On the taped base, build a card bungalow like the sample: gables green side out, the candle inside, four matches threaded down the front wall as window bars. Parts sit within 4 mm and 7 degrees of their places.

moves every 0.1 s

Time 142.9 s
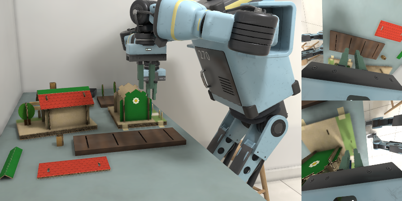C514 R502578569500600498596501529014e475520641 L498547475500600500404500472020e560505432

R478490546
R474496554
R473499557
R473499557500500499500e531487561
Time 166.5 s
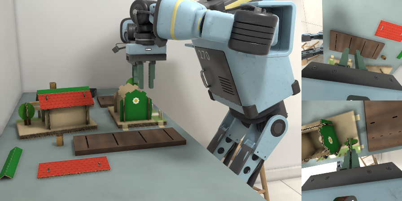C514 R484563580499600498472502596003e478508658 L497547476500600500404500472020e560505432

hold
R500500500
hold
R500502500
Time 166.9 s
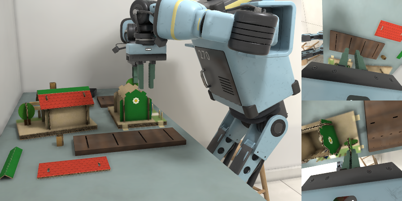C514 R485563580499600498472502596003e478508658 L497547476500600500404500472020e560505432

R500504500
R500505500
R500505500501500500500
R500506500
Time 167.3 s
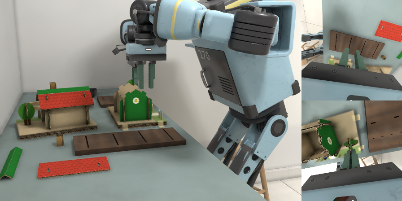C514 R485565580499600498472501596003e478509658 L497547476500600500404500472020e560505432

R500506500
R500506500
R500505500
R500505500
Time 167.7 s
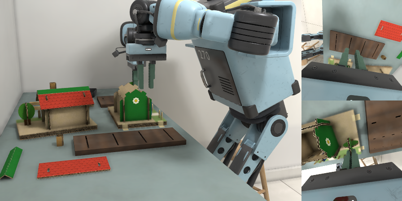C514 R485568580499600499472501596003e478511658 L497547476500600500404500472020e560505432

R500505500
R500506500
R500506500
R500505500
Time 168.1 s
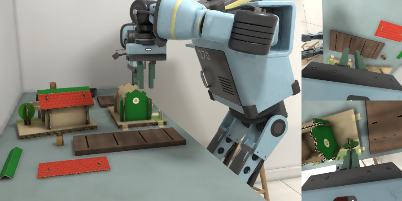C514 R484570580499600499472501596003e478512658 L497547476500600500404500472020e560505432

R500505500
R500505500
R500505500
R500505500
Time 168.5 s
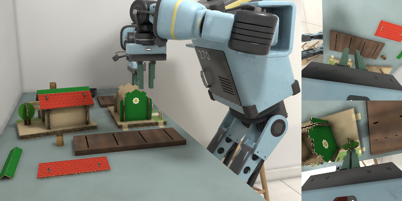C514 R484572580499600499472501596003e478513658 L497547476500600500404500472020e560505432

R500506500
R500506500
R500506500
R500505500
